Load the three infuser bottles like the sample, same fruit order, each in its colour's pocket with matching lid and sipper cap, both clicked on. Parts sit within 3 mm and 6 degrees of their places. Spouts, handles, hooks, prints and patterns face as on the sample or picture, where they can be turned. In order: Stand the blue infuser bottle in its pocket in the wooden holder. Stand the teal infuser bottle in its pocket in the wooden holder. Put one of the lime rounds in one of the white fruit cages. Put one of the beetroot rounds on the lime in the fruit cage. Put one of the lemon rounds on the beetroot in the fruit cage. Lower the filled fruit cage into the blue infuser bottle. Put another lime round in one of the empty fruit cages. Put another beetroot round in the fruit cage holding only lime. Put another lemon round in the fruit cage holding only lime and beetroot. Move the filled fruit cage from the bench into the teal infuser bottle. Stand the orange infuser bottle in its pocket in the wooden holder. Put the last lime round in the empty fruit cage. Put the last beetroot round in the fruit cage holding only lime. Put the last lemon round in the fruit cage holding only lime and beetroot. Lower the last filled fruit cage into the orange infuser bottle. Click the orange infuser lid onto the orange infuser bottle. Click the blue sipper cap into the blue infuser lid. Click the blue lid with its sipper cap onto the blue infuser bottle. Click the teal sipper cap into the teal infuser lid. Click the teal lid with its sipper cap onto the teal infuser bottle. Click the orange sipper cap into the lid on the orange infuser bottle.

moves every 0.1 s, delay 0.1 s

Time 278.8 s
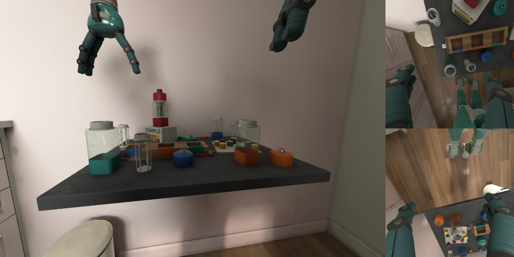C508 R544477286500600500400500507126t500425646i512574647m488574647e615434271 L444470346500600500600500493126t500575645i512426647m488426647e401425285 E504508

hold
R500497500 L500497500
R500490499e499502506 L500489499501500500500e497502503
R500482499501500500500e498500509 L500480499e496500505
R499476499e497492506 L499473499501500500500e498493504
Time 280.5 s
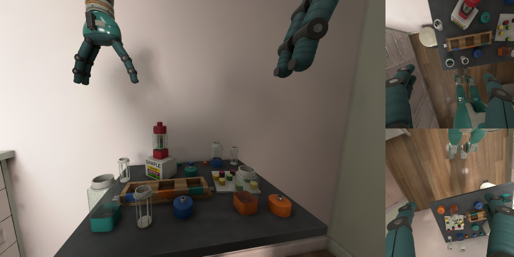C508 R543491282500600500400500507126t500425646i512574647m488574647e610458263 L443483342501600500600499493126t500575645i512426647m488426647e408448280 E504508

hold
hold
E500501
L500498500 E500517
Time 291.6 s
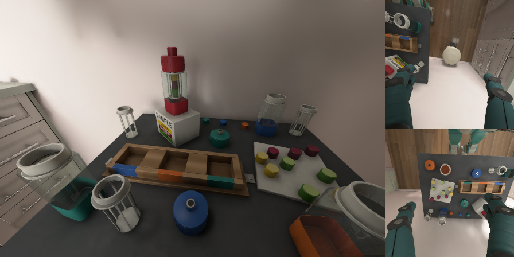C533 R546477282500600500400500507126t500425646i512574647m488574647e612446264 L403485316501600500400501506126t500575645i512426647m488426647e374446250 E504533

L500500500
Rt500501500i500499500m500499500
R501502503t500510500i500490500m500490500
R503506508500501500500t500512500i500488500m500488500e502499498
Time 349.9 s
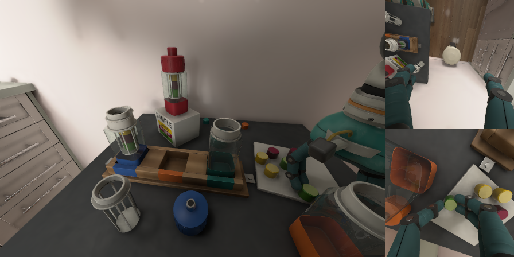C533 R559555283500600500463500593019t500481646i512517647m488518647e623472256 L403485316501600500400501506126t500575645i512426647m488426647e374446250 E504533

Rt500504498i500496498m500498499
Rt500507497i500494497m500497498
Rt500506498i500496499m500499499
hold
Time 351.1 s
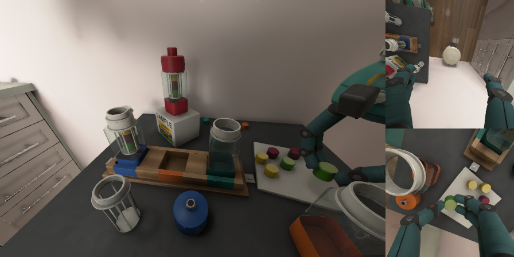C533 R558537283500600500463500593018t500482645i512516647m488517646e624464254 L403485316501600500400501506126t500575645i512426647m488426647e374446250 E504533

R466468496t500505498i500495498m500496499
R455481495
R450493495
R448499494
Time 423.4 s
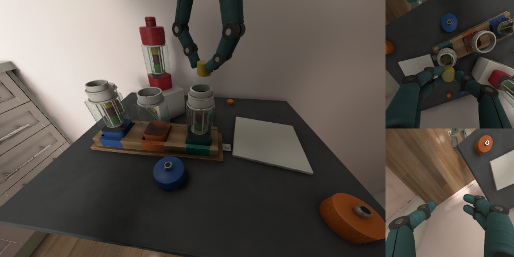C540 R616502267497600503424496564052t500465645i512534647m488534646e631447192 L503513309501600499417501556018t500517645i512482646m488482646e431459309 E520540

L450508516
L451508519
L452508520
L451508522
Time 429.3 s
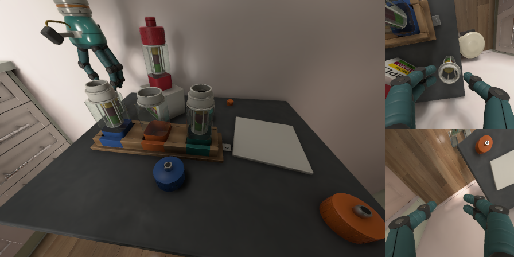C540 R616502267498600503424496564052t500465645i512534647m488534646e631447193 L437535341500600499406500533052t500535646i512466647m488466647e386461289 E520540

hold
Lt500495500i500505500m500504500
L500501499t500494500m500505500
Li500506500m500505500
Lt500494500i500506500m500505500
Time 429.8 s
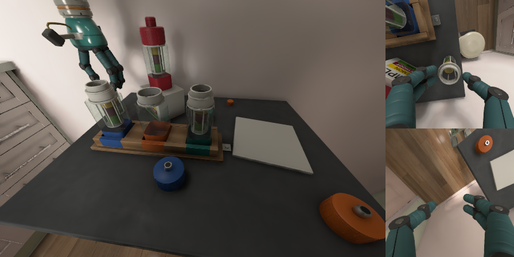C540 R616502267498600503424496564052t500465645i512534647m488534646e631447193 L437536341500600499406500533046t500532646i512469647m488469647e386462289 E520540

Lt500494500i500506500m500505500
Lt500494500i500506500m500505500
Lt500498500i500501500m500501500
Lt500493498i500505499m500504499
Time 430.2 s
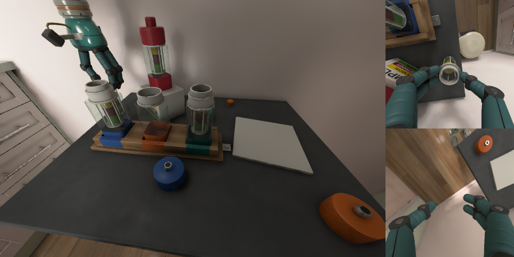C540 R616502267498600503424496564052t500465645i512534647m488534646e631447193 L437536341500600499406500533036t500527646i512474647m488473647e386462289 E520540

L500500500i500505498
L501496500t500492498i500506498m500505499
L502490498
L505478496t500493498i500506499m500505499
L507467494500502500500t500492498i500507499m500506499
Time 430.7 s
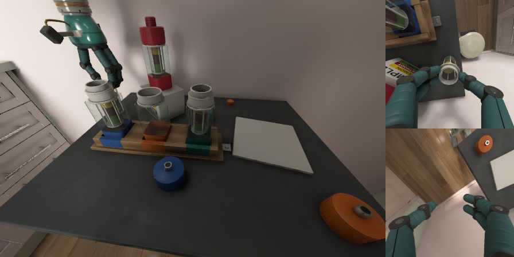C540 R616502267498600503424496564052t500465645i512534647m488534646e631447193 L438534340500600499406500533032t500524646i512475647m488475646e386461289 E520540

L509458493500503500500
L510454491499504500500t500490497i500508498m500507498
L513454489500505500500t500489497i500509498m500508498
L517456486500505500500i500510497m500509498e505483501
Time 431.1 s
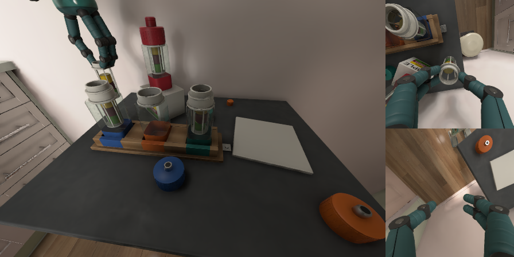C540 R616502267498600503424496564052t500465645i512534647m488534646e631447193 L441517337500600499407500537031t500524646i512476647m488475647e386455288 E520540

L523462481499505500500t500488496i500511497
L530468476499505500500t500487496i500512497m500510498
L535479471499504500500
L537484469500504500500t500485495i500513496m500511497
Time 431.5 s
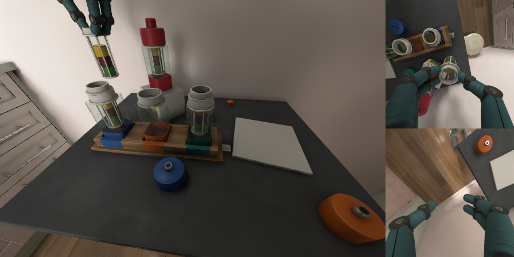C540 R620501267498600503424496565052t500465645i512534647m488534646e633446192 L455499331500600499411500545031t500524645i512476647m488475647e393448292 E520540

L537489469500505500500
L538490469500505499500
L537493470500504499500t500489497i500510497m500508498e524495514
L534497472499504500500
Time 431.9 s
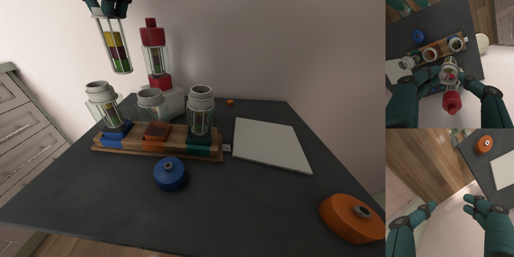C540 R620501267498600503424496565052t500465645i512534647m488534646e633446192 L472493317500600499414500551031t500523645i512476647m488476647e401447297 E520540

L525505478499504500500
L515510487
L507512494
L502509498
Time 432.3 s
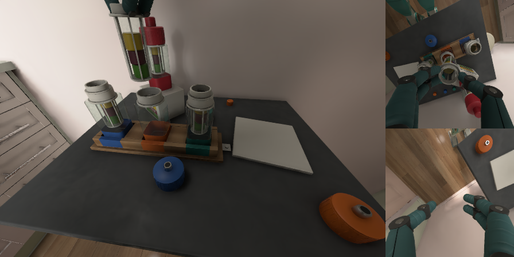C540 R616502267498600503424496564052t500465645i512534647m488534646e630447193 L479495307500600499416500554031t500524646i512476647m488475647e405448300 E520540

L500505500
hold
L500500500
hold
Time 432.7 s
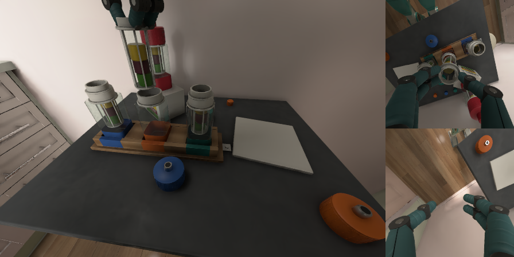C540 R616502267498600503424496564052t500465645i512534647m488534646e631447192 L480498306500600499416501554031t500524646i512476647m488475647e406449300 E520540

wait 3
L502502500
L503504499
L502507499
L501508499
L500508500
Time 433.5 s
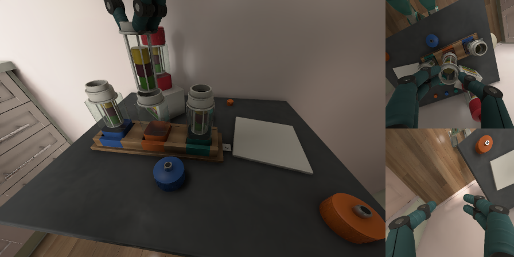C540 R616502267498600503424496564052t500465645i512534647m488534646e631447193 L480500306500600499416501554031t500524646i512476647m488475647e406450301 E520540

L500506500
L500504500
hold
hold
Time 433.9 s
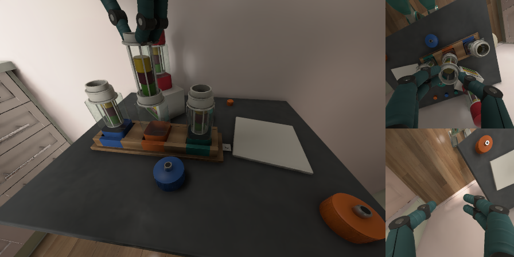C540 R616502267498600503424496564052t500465645i512534647m488534646e631447193 L480502306500600499416501554031t500524646i512476647m488475647e406452301 E520540

hold
L500504500
L500509500
L500517500500501499500
L500522501
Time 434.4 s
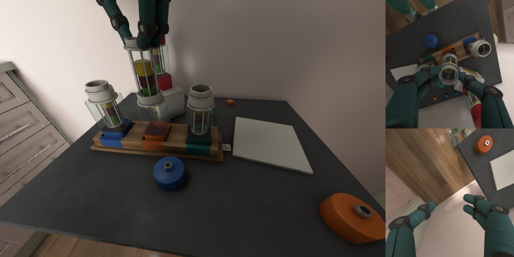C540 R616502267498600503424496564052t500465645i512534647m488534646e631447193 L480505306500600499416501554031t500524646i512476647m488475647e406453301 E520540

L499525501500500499500
L499525501500500499500
L499523500500500499500
L500520500500500499500
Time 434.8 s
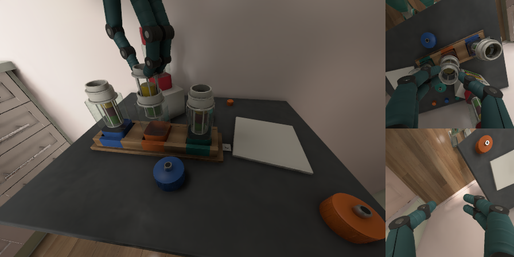C540 R616502267498600503424496564052t500465645i512534647m488534646e631447193 L480515306502600499416502555031t500524646i512476647m488475647e405458301 E520540

L500513500
L500508500t500492498i500508498m500507498
Lt500497499i500503499m500502499
Lt500501500i500499500m500499500
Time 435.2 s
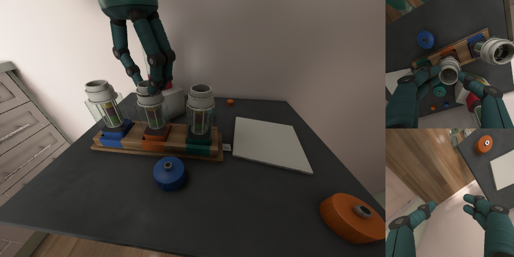C540 R616502267498600503424496564052t500465645i512534647m488534646e631447192 L480521306502600499416503555031t500524646i512476647m488475647e404461301 E520540

Lt500502500i500498500m500498500
Lt500503500i500496500m500496500
Lt500504500i500495500m500495500
Lt500509500i500491500m500491500
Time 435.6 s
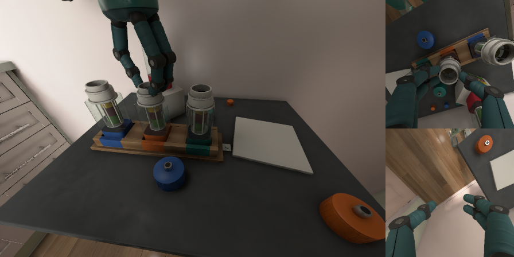C540 R616502267498600503424496564052t500465645i512534647m488534646e631447193 L480522306502600499416503555036t500526646i512474647m488473647e404461301 E520540

Li500493500m500494500
hold
hold
L500493500e499493499
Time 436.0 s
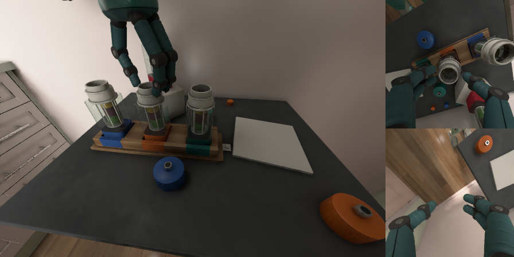C540 R616502267498600503424496564052t500465645i512534647m488534646e631447193 L480521306502600499416503555051t500534646i512466647m488466647e404461301 E520540

L501487499t500504500i500497500m500496500e500490500
L509481491t500507500i500494500m500493500
L518481481499499500500m500494500
L529489472500499500500
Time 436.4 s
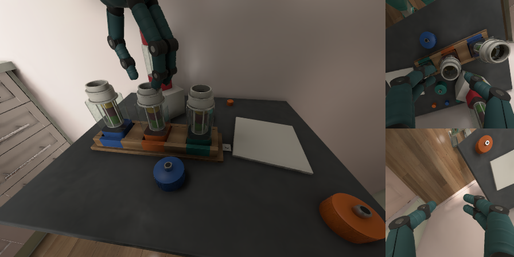C540 R616503267498600503424496564052t500465645i512534647m488534646e631447193 L481517304502600499416503555057t500538646i512464647m488463647e405459302 E520540

L537505467
L541514465500499500500
L542517466500498500500
L543517469
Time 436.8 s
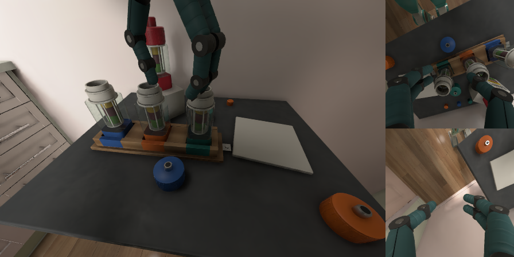C540 R616502267498600503424496564052t500465645i512534647m488534646e631447193 L496517291502600499416502553064t500542646i512460647m488460647e422460307 E520540

L543517471500499500500e555509502
L545517473500499500500
L546517475500499500500
L547517476500499500500
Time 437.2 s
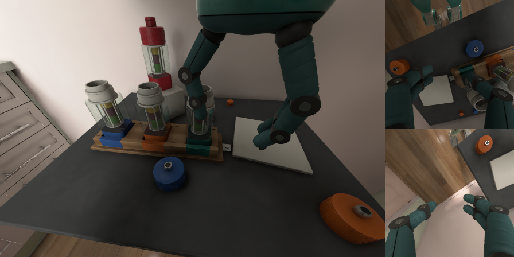C540 R616502267498600503424496564052t500465645i512534647m488534646e631447192 L516524278501600499414502552064t500542646i512460647m488460647e446465309 E520540

L548517479500499500500
L549517481501499500500
L550517482
L549517485500499499500
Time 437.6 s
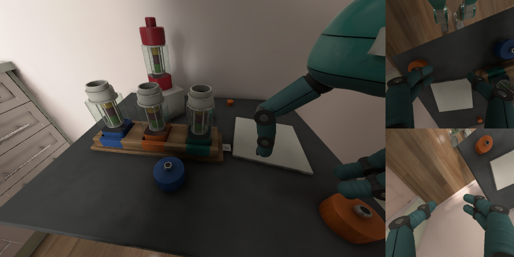C540 R616502267498600503424496564052t500465645i512534647m488534646e631447193 L537532269500600499414500550064t500542646i512460647m488460647e470471303 E520540

L546518488500499500500
L537518492
L525517495501499499500
L512514498
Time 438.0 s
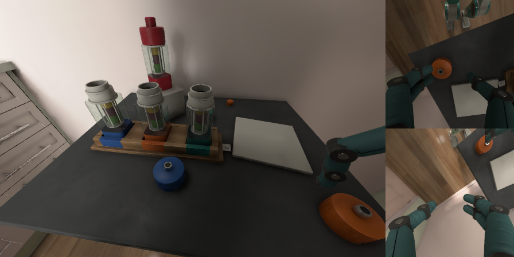C540 R616502267498600503424496564052t500465645i512534647m488534646e631447193 L556540263499600499413499549064t500542646i512460647m488460647e488475292 E520540

L503510500500500499500
L500505501
hold
hold
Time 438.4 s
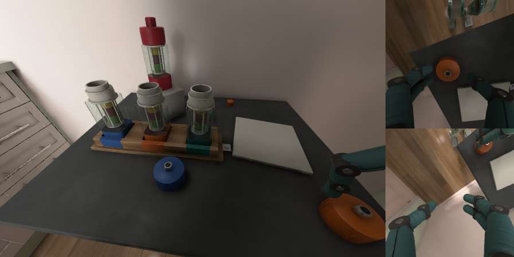C540 R616502267498600503424496564052t500465645i512534647m488534646e631447193 L559544263500600500413500549064t500542646i512460647m488460647e490478290 E520540

hold
hold
L502505501
L503510501
L503516501
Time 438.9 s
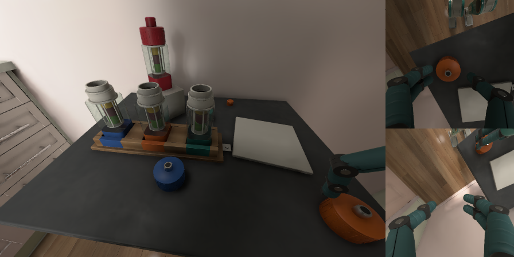C540 R616502267498600503424496564052t500465645i512534647m488534646e631447193 L560546263500600500413500549064t500542646i512460647m488460647e490478290 E520540

L502518501t500496500i500504500m500504500
L500515500t500495500i500505500m500505500e501505498
L500510500m500505500
L500505501t500495500i500505500m500505500
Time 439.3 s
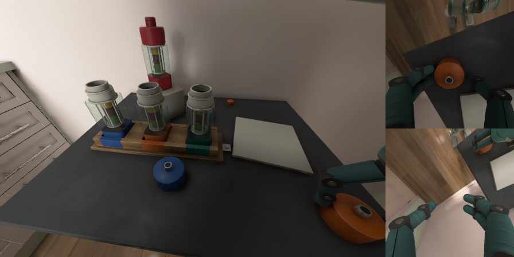C540 R616502267498600503424496564052t500465645i512534647m488534646e631447193 L560552263500600500413500549058t500538646i512463647m488463647e491481288 E520540

Lt500495500i500506500m500505500
Lt500495500m500505500
Lt500499500i500501500m500501500
Lt500488497i500508498m500508498
Lt500478493i500517495m500516496
Lt500470489i500523493m500522494
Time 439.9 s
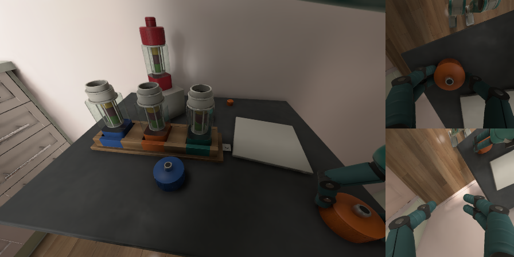C540 R616502267498600503424496564052t500465645i512534647m488534646e631447193 L560553263500600500413500549050t500534646i512467647m488467647e491482288 E520540

Lt500471490
L500499500i500524494m500523494
L499494500
L497487500
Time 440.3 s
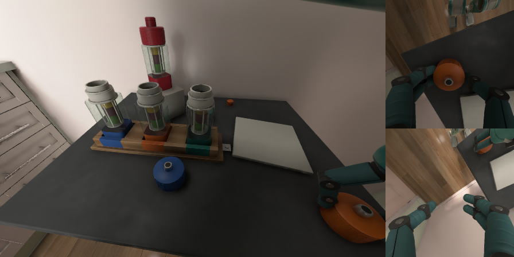C540 R616502267498600503424496564052t500465645i512534647m488534646e631447193 L560553263500600500413500549048t500532645i512468647m488468646e491482288 E520540

L491478501
L483470503
L471468507499500500500
L461470509
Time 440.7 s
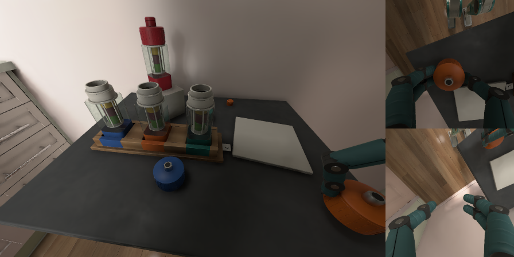C540 R616502267497600503424496564052t500465645i512534647m488534646e631447193 L555542264500600500413500549048t500532645i512468647m488468646e487477292 E520540

L456474512
L454478514e460484522
L454480516
L454479517
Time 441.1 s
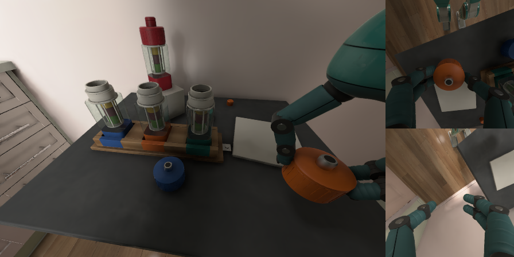C540 R616502267497600503424496564052t500465645i512534647m488534646e631447192 L536531270501600499413501549048t500532645i512468647m488468646e471471303 E520540

L455480519
L456480521
L457479523
L458479524
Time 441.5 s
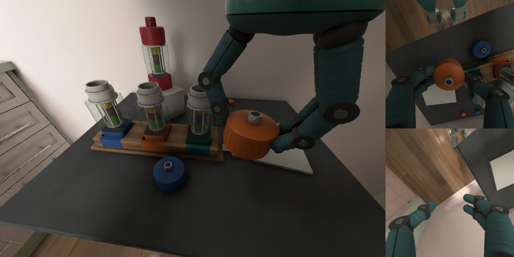C540 R616502267497600503424496564052t500465645i512534647m488534646e631447192 L516522278501600499413501549048t500532645i512468647m488468646e450465309 E520540

L459480526
L460480528
L461479529
L462480530
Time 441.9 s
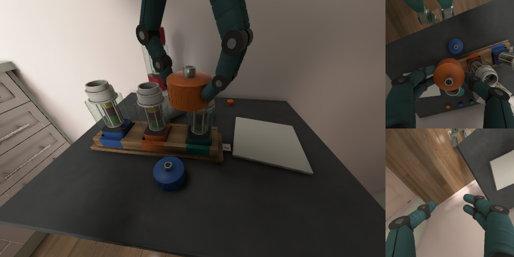C540 R616502267497600503424496564052t500465645i512534647m488534646e631447192 L498513290501600499413501549048t500532645i512468647m488468646e427459308 E520540

L463484532
L467490531
L476502524
L485512515
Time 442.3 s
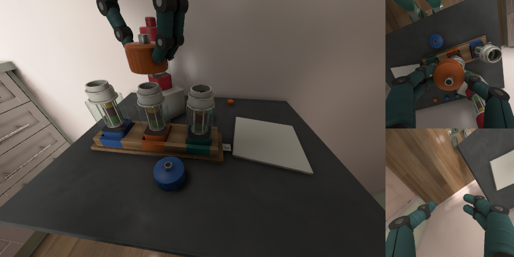C540 R616502267497600503424496564052t500465645i512534647m488534646e631447193 L483507303501600499413501549048t500532645i512468647m488468646e409455303 E520540

L493513508
L498509503
L500505500
hold
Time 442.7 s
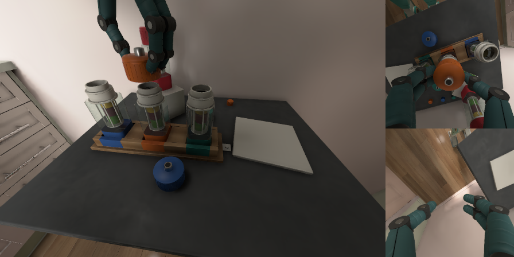C540 R616502267498600503424496564052t500465645i512534647m488534646e631447193 L480512306500600499413501549048t500532645i512468647m488468646e405457301 E520540

L500500500
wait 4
L501503500
L502506500
L501508500e502500501
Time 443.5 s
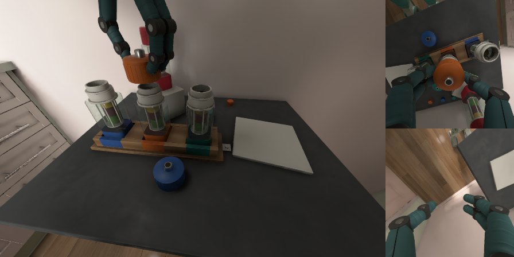C540 R616502267498600503424496564052t500465645i512534647m488534646e631447193 L480513306500600499413501549048t500532645i512468647m488468646e405458301 E520540

L500509500
L500510500
L500510500
L500510500
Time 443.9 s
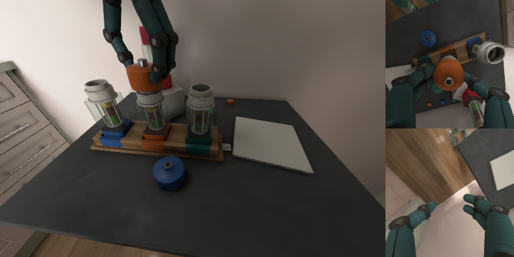C540 R616502267498600503424496564052t500465645i512534647m488534646e631447193 L480516306500600499413501549048t500532645i512468647m488468646e405458302 E520540

L500509500
L500508500
L500507500
L500504500
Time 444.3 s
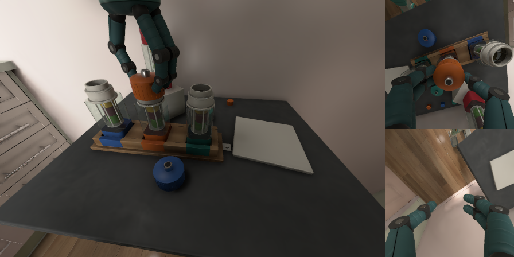C540 R616502267498600503424496564052t500465645i512534647m488534646e631447193 L480520306500600499413501549048t500532645i512468647m488468646e405460302 E520540

hold
hold
L500503500
L500505500
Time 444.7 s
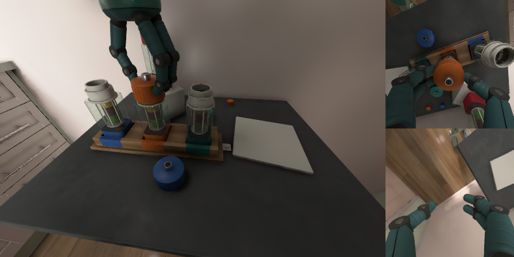C540 R616502267498600503424496564052t500465645i512534647m488534646e631447193 L480521306500600499413501549048t500532645i512468647m488468646e405461302 E520540

L500506500
L500509500
L500511500
L500513500
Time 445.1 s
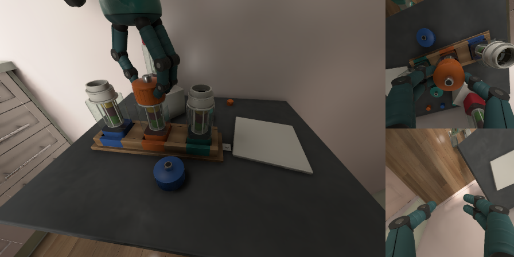C540 R616502267498600503424496564052t500465645i512534647m488534646e631447193 L480523306501600500413501549047t500533645i512468646m488468646e405462302 E520540

L500513500
hold
L500510500
L500506500
L500503500
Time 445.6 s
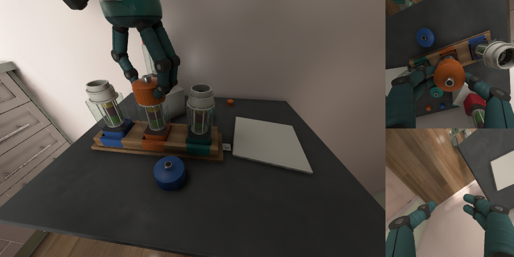C540 R616503267497600503424496564052t500465645i512534647m488534646e631447193 L480523306501600500413501549047t500533644i512469646m488469646e405462302 E520540

L500499500
L500497500
L500495500
L500494500
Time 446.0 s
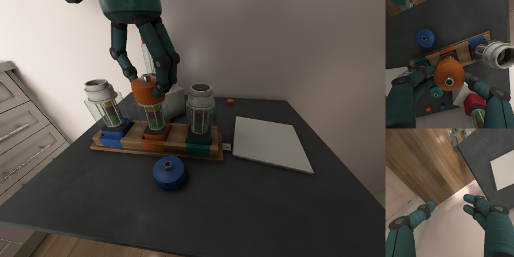C540 R616502267497600503424496564052t500465645i512534647m488534646e631447193 L480522306500600499413501549048t500533644i512468646m488468646e405462302 E520540

L500496500
L500498500
hold
hold
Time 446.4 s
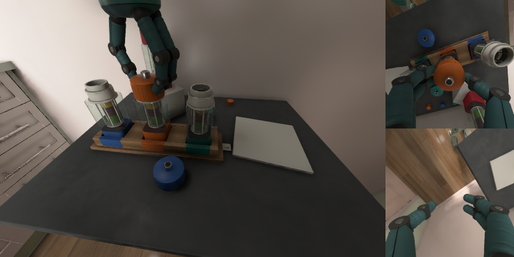C540 R616502267498600503424496564052t500465645i512534647m488534646e631447193 L480520306500600499413501549048t500533644i512468647m488468646e405461302 E520540

hold
L498501500499500502500
L497503499497501503500
L498504499
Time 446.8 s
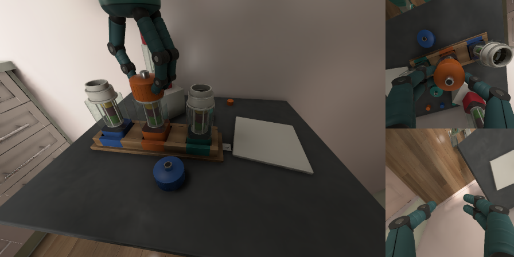C540 R616502267498600503424496564052t500465645i512534647m488534646e631447193 L480521306499600498413500549048t500533644i512468647m488468646e406461302 E520540

L499504500
L499503500
L499503500t500478494i500518495m500517496
L499501500t500492499i500506499m500506499
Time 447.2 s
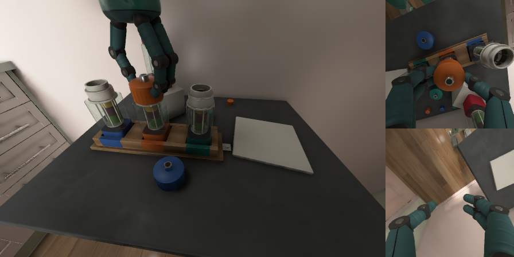C540 R616502267498600503424496564052t500465645i512534647m488534646e631447193 L480522306498600497413500549048t500533644i512468647m488468646e406462302 E520540

Lt500501500i500499500m500499500
Lt500502500i500498500m500498500
Lt500503500i500497500m500497500
Lt500504500i500496500m500496500
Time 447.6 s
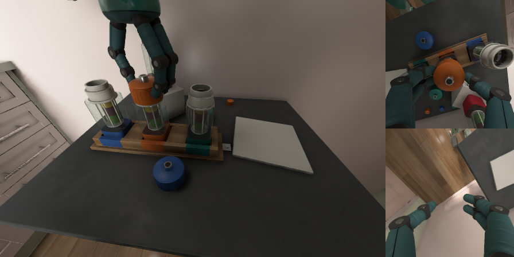C540 R616502267498600503424496564052t500465645i512534647m488534646e631447193 L479522306498600497413500549052t500535645i512466647m488466646e406462302 E520540

Lt500506500i500493500m500493500
Li500495500
Lt500500501i500501500m500500501
Lt500495501i500505500m500505501
